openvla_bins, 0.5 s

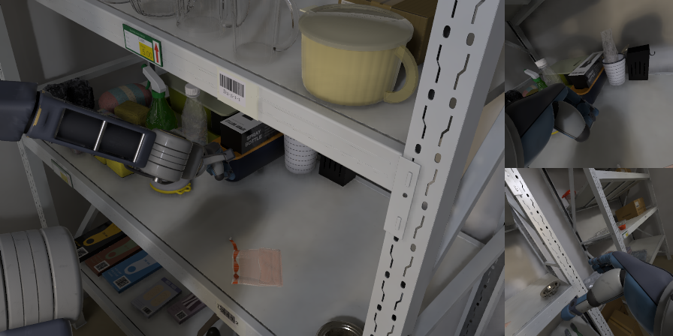R -28 366 648, 42 -38 83, 91 16 -38, 81, tips 13 -10 103, 18 89 104, 3 90 105, -11 90 102. L -45 16 1065, 49 61 62, 6 68 -73, 0, tips 18 -37 68, 15 -40 105, 5 -36 63, -8 -34 56. Camera 779, 2 -81 -59

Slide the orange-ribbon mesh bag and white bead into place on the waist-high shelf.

128 128 128 128 128 128 255 128 128 128 128 128 128 128 128 128 128 128 128 134 164 113 161 86 157 0 128 128 128 128 128 128 128 128 128 128 128 128
